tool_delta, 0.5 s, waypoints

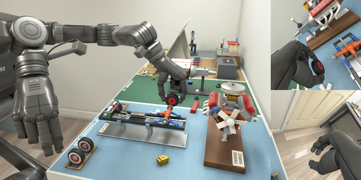R -171 270 385, 0 100 0, 37 0 -93, 19, tips 15 30 124, 24 64 125, 6 64 125, -10 40 66, -22 40 59. L 114 309 679, -1 100 1, -96 -1 27, 24, tips 15 -19 124, 15 -72 126, 6 -45 63, -10 -42 56, -22 -41 51. Base. Camera 1181, -1 38 93, 100 2 0

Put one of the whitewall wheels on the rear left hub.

R500499500500500500501t500500500i500500500m500500500r500500500l500500500 L525499502501500500485t501489498i501511498m500500500r499500499l501500500 B500500500
